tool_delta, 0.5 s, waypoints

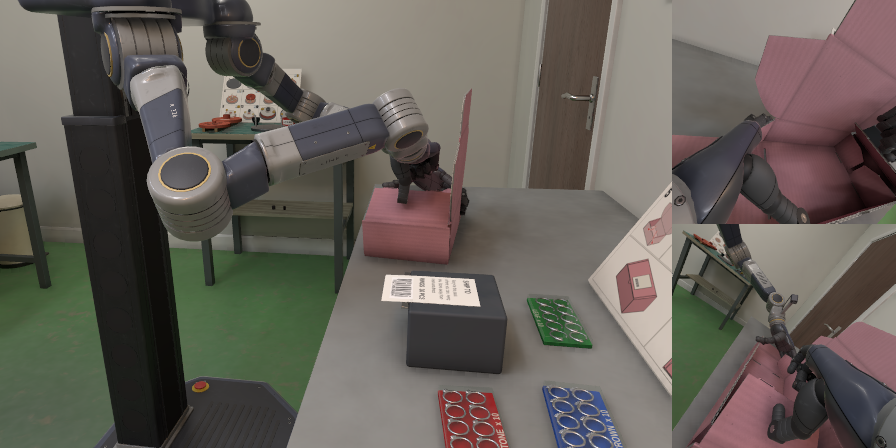R 128 242 922, 12 92 36, 28 -38 88, 30, tips 16 15 107, 16 78 107, 6 44 74, -10 40 66, -22 39 60. L 184 305 1064, -27 49 -83, -96 -14 23, 96, tips 24 37 106, 21 -130 107, 4 -130 108, -13 -131 105, -31 -124 85. Base. Camera 1158, 0 32 95, 100 1 0

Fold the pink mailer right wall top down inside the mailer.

R500414426478500500499t500500500i501499501m500500500l500500500 L491500510502499504500t478491505i499503501m500501501r500499500l500498498
